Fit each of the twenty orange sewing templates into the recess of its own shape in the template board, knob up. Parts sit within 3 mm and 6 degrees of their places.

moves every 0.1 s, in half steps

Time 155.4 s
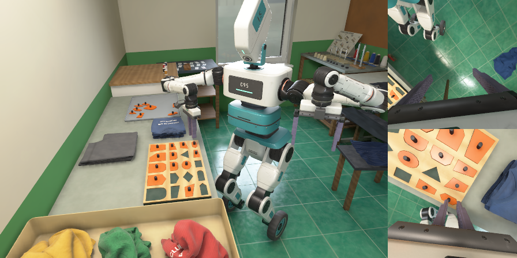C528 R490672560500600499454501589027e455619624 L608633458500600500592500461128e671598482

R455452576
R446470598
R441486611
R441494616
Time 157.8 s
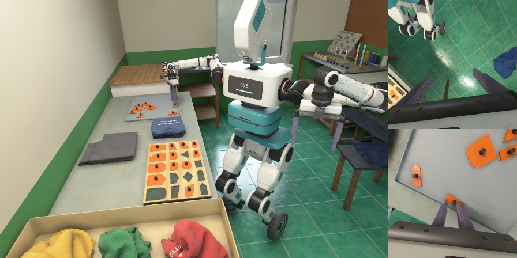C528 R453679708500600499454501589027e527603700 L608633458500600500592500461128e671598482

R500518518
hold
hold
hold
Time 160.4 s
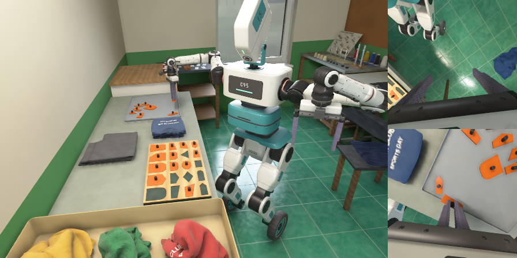C528 R455665684499600501454499589013e528597699 L608633458500600500592500461128e671598482

R515494372e472504498
R517500371e460502495
R518502373e450502493
R520502372
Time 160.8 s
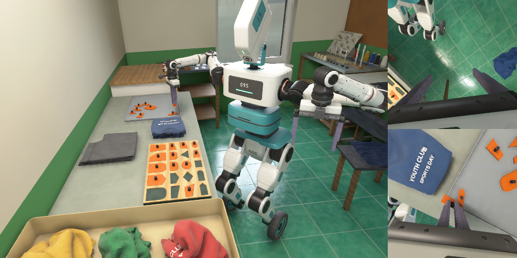C528 R458664657500600501454499589013e521597698 L608633458500600500592500461128e671598482

R520500372
R520500374499498498500
R520502374
R522502373e390524454
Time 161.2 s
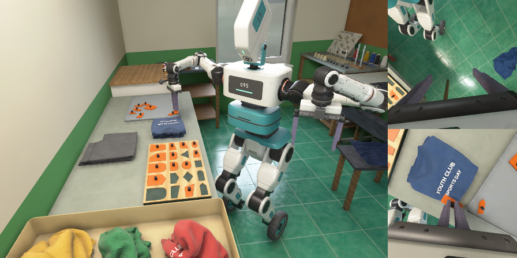C528 R463664629500600501453499588013e501598693 L608633458500600500592500461128e671598482

R523500375e389532441
R523500375
R526502376
R526500376e393542388
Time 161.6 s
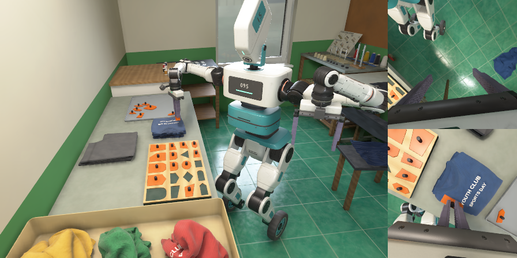C528 R468664602500600501453499588013e476606675 L608633458500600500592500461128e671599482

R528500375e408538376
R530500376e425532365
R530500376498498501500
R530500376
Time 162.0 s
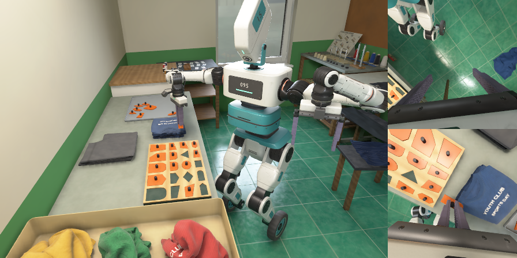C528 R474664575500600501453499588013e459614646 L608633458500600500592500461128e671598482

R533500377e474506361
R533500377e487490366
R533500377e498478378
R534500379e509472382
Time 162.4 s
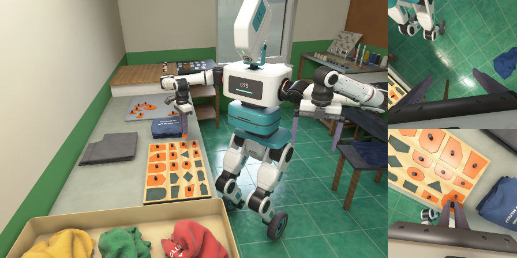C528 R481664548500600501452499588013e455613616 L608633458500600500592500461128e671598482

R536500378
R536500378
R536500378
R537508377
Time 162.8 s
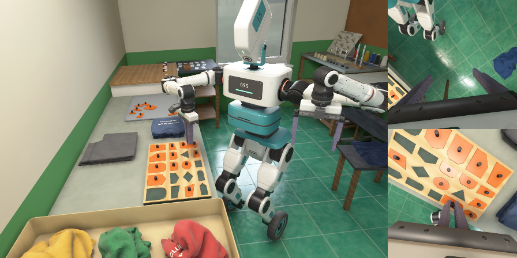C528 R489664522500600501452499588013e462610590 L608633458500600500592500461128e671598482

R537516377496498502500
R536530384
R535540394496498500500
R528546413
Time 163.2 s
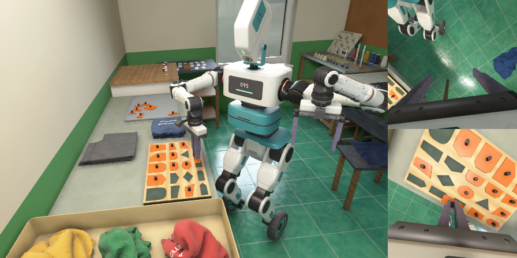C528 R497670497500600501452499588013e477611568 L608633458500600500592500461128e671598482

R521544429
R515534453
R506526472
R500516487
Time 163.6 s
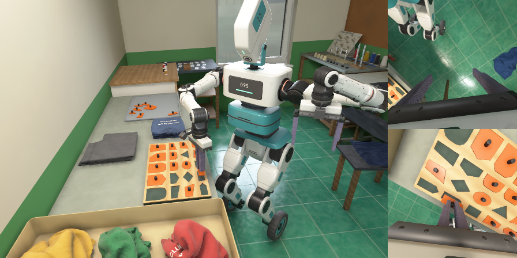C528 R501678486500600500451500587013e487613560 L608633458500600500592500461128e671598482

hold
hold
hold
R500510500
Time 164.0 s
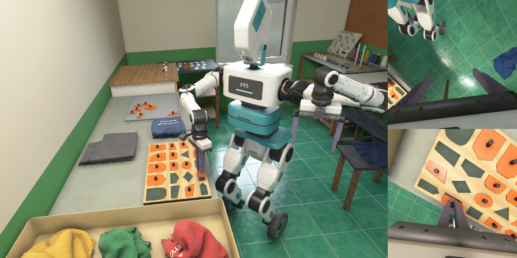C528 R501679486500600500451500587013e487614560 L608633458500600500592500461128e671598482

R500520500
R498524501
R498522501
R499518498
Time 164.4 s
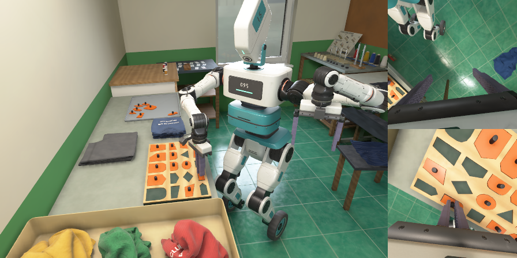C528 R500683486500600500451500587013e487616560 L608633458500600500592500461128e671598482

R499512498
R500506500
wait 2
R500502500500500500514
hold
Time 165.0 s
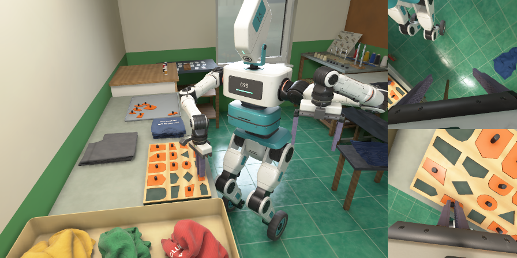C528 R501684485500600500451500587013e487617560 L608633458500600500592500461128e671598482

hold
hold
hold
hold
R498494501
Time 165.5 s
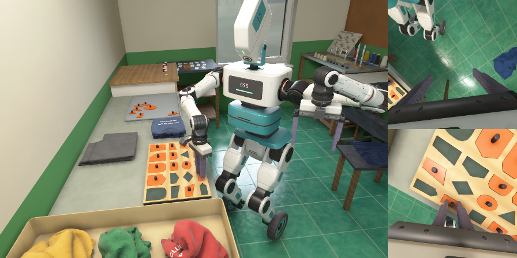C528 R501684485500600500451500587027e487617560 L608633458500600500592500461128e671598482

R499482503
R495464513500498500500
R491446531500492500500
R480438559502486499500
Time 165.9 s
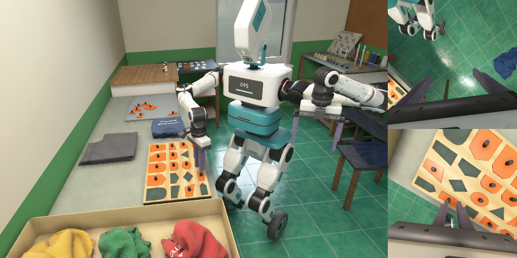C528 R499675490500600499448500585027e483613562 L608633458500600500592500461128e671598482

R474440587502478499500
R466452608502474499500
R463468619502470499500
R462484626502468499500
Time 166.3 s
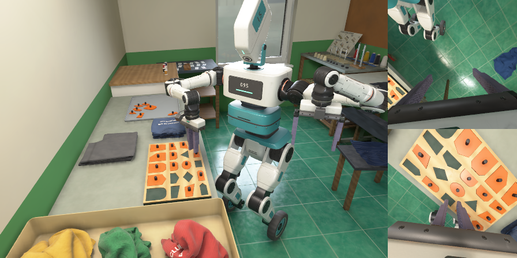C528 R492666514500600499432500573027e467610580 L608633458500600500592500461128e671599482

R463496628502468499500
R463500628504470498500
R463502628504468498500
R463502628504468500500
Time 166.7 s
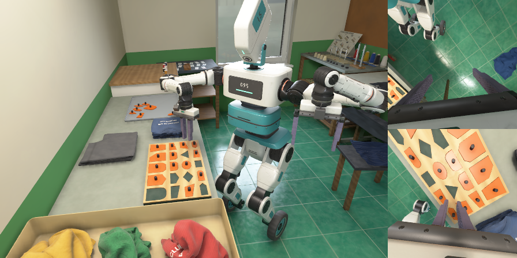C528 R484666541500600499417500555027e456611607 L608633458500600500592500461128e671599482

R465502629504468500500
R465500629502468499500
R465500629502468499500
R467502628504470498500
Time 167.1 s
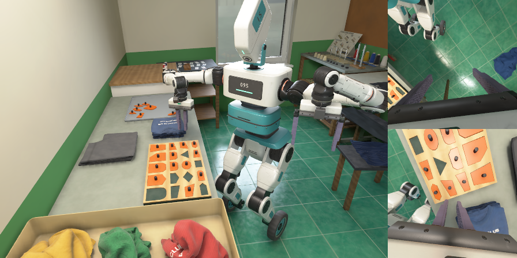C528 R476666569499600499406500534027e456611637 L608633458500600500592500461128e671599482

R467502628504470498500
R467500628502468499500
R465500629502468499500
R467500628502468499500
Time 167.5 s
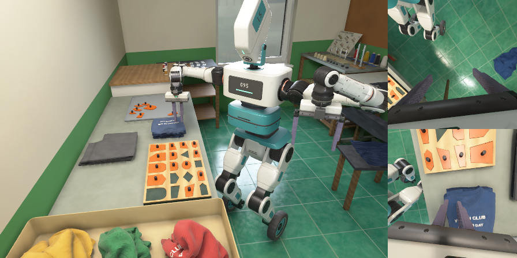C528 R469666596500600499401500511027e469608668 L608633458500600500592500461128e671599482

R469500627503468501500
R469500627503470501500e607486595
R470500629502470499500
R469500627502468499500
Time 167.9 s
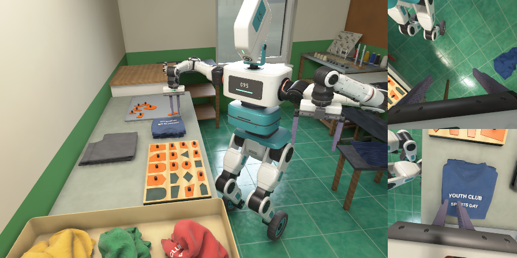C528 R462666624500600499401500488027e493605689 L608633458500600500592500461128e671598482

R472500628503468501500
R472504628503468501500e591500535
R471512626502468499500
R472524619502470499500
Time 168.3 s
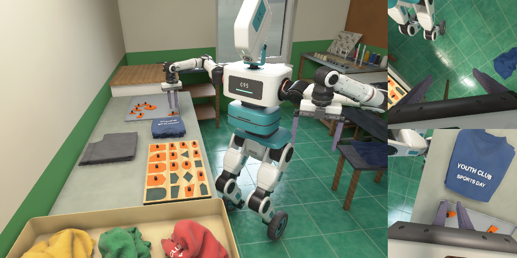C528 R456668651501600499406500465027e514604698 L608633458500600500592500461128e671598482

R475536604503474501500
R483544582503480501500e527506505
R485546561503484501500
R490538538501490502500
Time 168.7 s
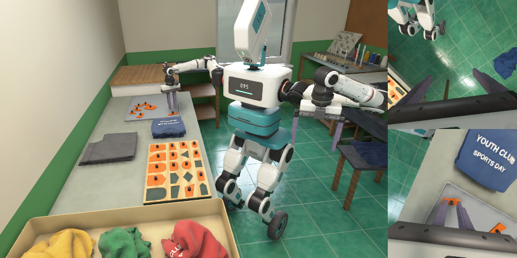C528 R453677668501600500412500453027e520605699 L608633458500600500592500461128e671599482

R496528520501496502500
R499518507
hold
hold
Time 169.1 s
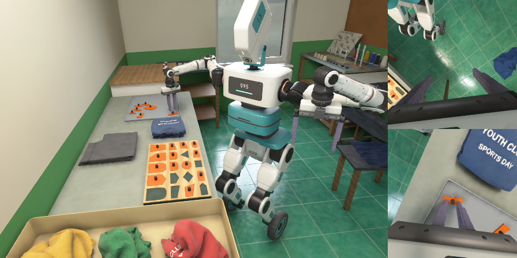C528 R453680669500600500412500452027e521605699 L608633458500600500592500461128e671599482

hold
hold
R498510501
R498518501
R498522501
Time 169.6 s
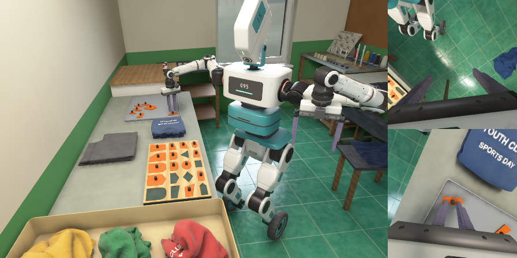C528 R452682670500600500412500452027e521605699 L608633458500600500592500461128e671599482

R500522500
R499516498
R500510500
R500504500
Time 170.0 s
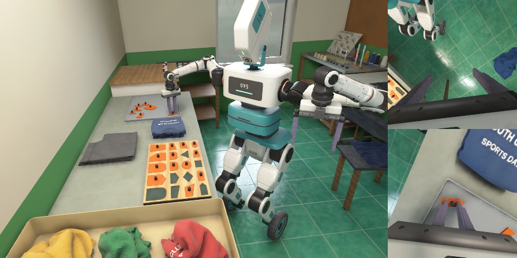C528 R452686670500600500412500452027e520605699 L608633458500600500592500461128e671599482

hold
R500500500500500500480
hold
hold
hold
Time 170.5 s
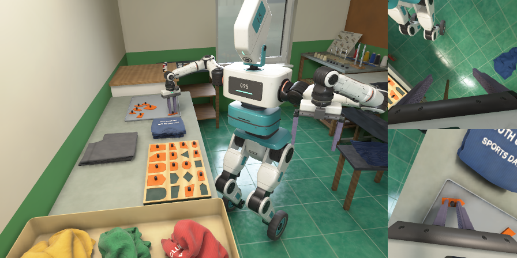C528 R452686670500600500412500452015e520605699 L608633458500600500592500461128e671599482

hold
hold
hold
R499488498
R502474499
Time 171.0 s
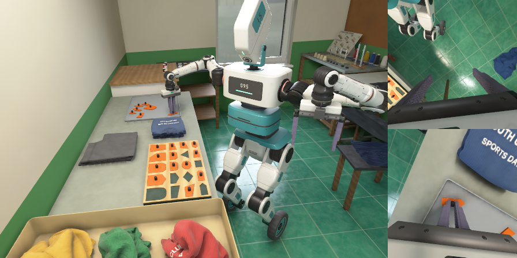C528 R452685669500600500412500452013e520605699 L608633458500600500592500461128e671599482

R502456499e507496501
R500442500e507496501
R500430500e502492499
R501426502e499488498
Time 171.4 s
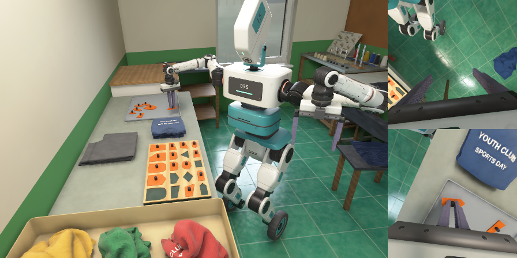C528 R452673669500600500412500452013e521603699 L608633458500600500592500461128e671599482

R501428502e497490499
R500434500e495490498
R499450498e493494499
R500468500
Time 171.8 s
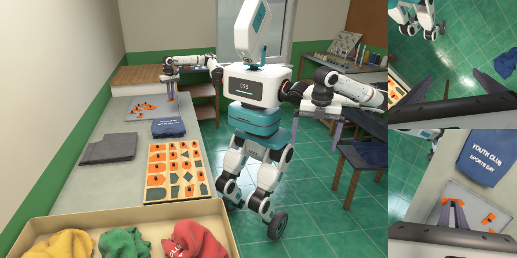C528 R452659669500600500412500452013e521602699 L608633458500600500592500461128e671599482

R498486501
R500498500
hold
hold
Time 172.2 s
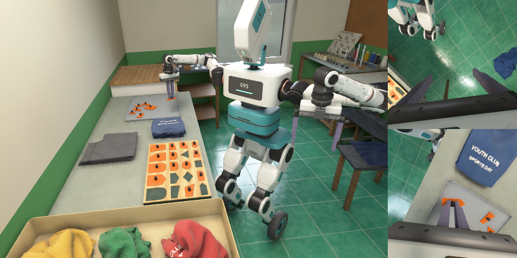C528 R452657669500600500412500452013e520601699 L608633458500600500592500461128e671599482

B501500496
B501500483
B500500466
R502500504 L498500501 B500500451
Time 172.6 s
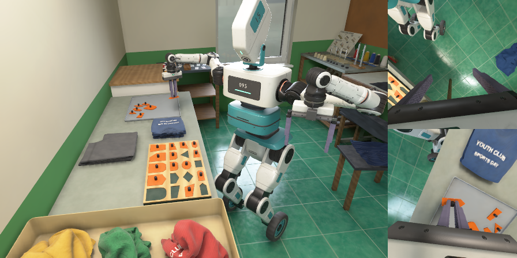C528 R458657678500600500409500458013e526601702 L599633457500600500589500455128e665599478

B500500440
L497500499 B500500435
B500500435
R501500502 B500500441
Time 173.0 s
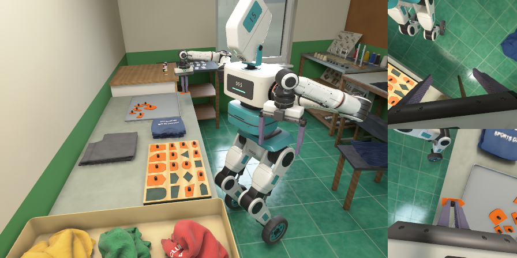C528 R478657701500600500403500476013e548601711 L572633456500600500579500439128e642598464

B500500452
R500500500 B500500467
R499500498 L502500499 B500500484
R496500497 L504500498 B507500497
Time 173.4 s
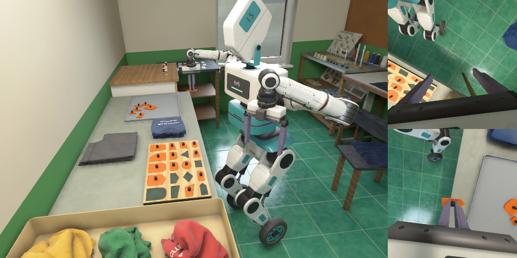C528 R487657710500600500401500485013e562601714 L561633458500600500574500432128e629598459

L502500499 B521500502
R496500497 L497502499 B537500501
B548500500
B550500499
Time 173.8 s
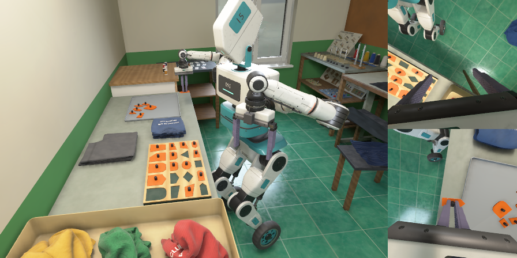C528 R472657702500600500401500484013e548601708 L547633450500600500574500433128e617599453

B543500499
B529500500
B512500501
B501500506
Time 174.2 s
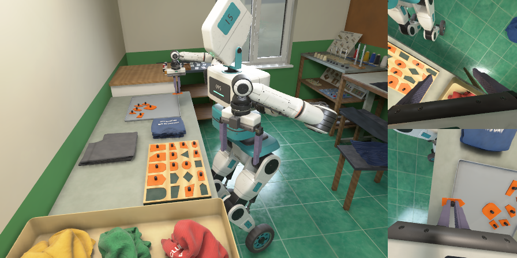C528 R462657697501600500401501484013e536601701 L537633445500600500574500433128e605599446

B497500517
B498500530
R496500497 B500500542
L502500499 B501500552
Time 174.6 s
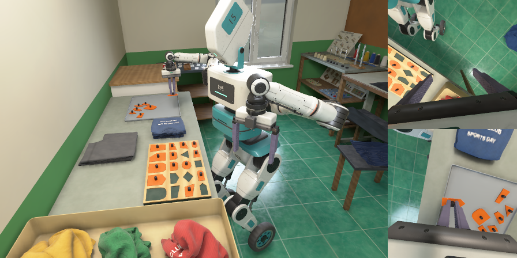C528 R451657686500600500403500474013e527601699 L552633444500600500580500440128e616599451

R499500498500498500500 B501500561
L502500499 B500500568
B500500573
B500500575
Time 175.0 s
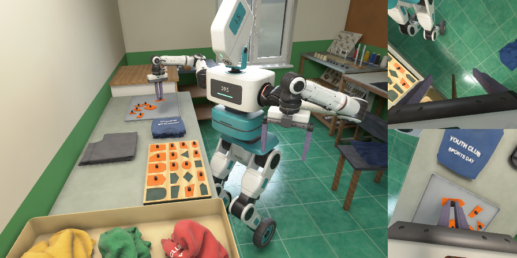C528 R431657661500600500411500454013e503601690 L580633445500600500591500459128e641599465

R499500498 B500500576
B500500575
B500500571
B500500565
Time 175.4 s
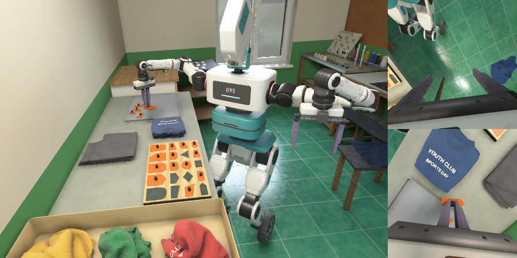C528 R415657630500600500424500435013e479601674 L609633453500600500598500480128e664599486

B500500558
R499500503 B500500549
B500500538
B500500527
